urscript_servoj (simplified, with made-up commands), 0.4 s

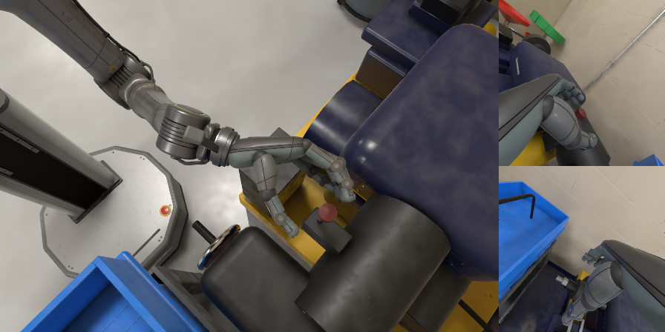R joints 46 57 96 54 -101 18, 688 -496 1288, 0 0 -100, 100 0 0, 114, tips 18 -13 147, 25 124 148, 5 125 149, -15 125 145, -33 123 122. L joints 4 9 124 153 50 -69, 656 352 1125, 95 -26 -18, -28 -96 -7, 80, tips 18 -6 148, 25 -104 149, 5 -104 149, -15 -105 145, -32 -106 130. Torso joints 870. Camera 662 214 1628, -24 22 -94, 74 68 -3
right: servoj([0.8071, 0.9950, 1.6833, 0.9500, -1.7706, 0.3088])
right: rq_move(0)
right: set_thumb([0.018, -0.013, 0.147])
right: set_index([0.025, 0.124, 0.148])
right: set_middle([0.005, 0.125, 0.149])
right: set_ring([-0.015, 0.125, 0.145])
right: set_little([-0.033, 0.123, 0.122])
left: servoj([0.0678, 0.1599, 2.1574, 2.6620, 0.8786, -1.2001])
left: rq_move(76)
left: set_thumb([0.018, -0.006, 0.148])
left: set_index([0.025, -0.104, 0.149])
left: set_middle([0.005, -0.104, 0.149])
left: set_ring([-0.015, -0.105, 0.145])
left: set_little([-0.032, -0.106, 0.130])
set_torso([0.870])

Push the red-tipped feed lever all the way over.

right: servoj([0.8069, 0.9955, 1.6831, 0.9509, -1.7704, 0.3090])
left: servoj([0.0645, 0.0105, 2.1046, 2.5868, 0.7308, -1.4130])
left: set_middle([0.005, -0.105, 0.149])
left: set_little([-0.033, -0.108, 0.130])
